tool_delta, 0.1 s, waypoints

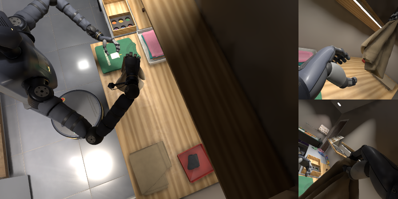R -47 851 514, -3 69 72, -2 -72 69, 0, tips 22 45 121, 22 62 127, 5 55 125, -13 50 121, -28 53 109. L -182 1089 711, 32 32 -89, -93 30 -23, 56, tips 15 -11 124, 21 -83 125, 4 -83 125, -12 -83 122, -28 -85 110. Base. Camera 2136, 7 95 32, 100 -7 0

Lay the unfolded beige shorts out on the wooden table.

R505502497500511489500t499531481i498471487m500490494r500501500l500501500 L496498511498510486500t499500500i500501500m500501500l500499500 B500500500
